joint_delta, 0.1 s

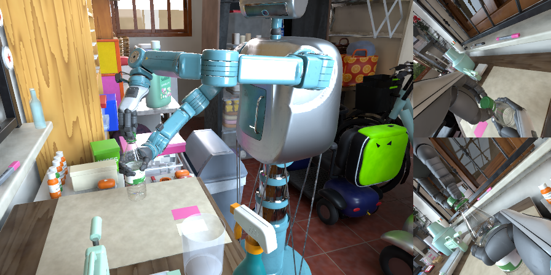R joints 56 0 -75 46 20 16 118, 580 164 117, -4 100 -8, 100 5 1, 17, tips 18 28 121, 21 65 122, 5 54 123. L joints 100 9 -95 68 64 -108 119, 581 128 223, 1 0 -100, -42 -91 0, 24, tips 15 -27 124, 22 -67 125, 4 -65 124. Torso joints 363. Camera 603 959 522, -28 -89 -36, -95 30 0

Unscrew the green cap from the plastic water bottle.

R492496504486500510497485t500526492i499489497m500493497 L499501501496500504494485t502484495i499510497m500502499
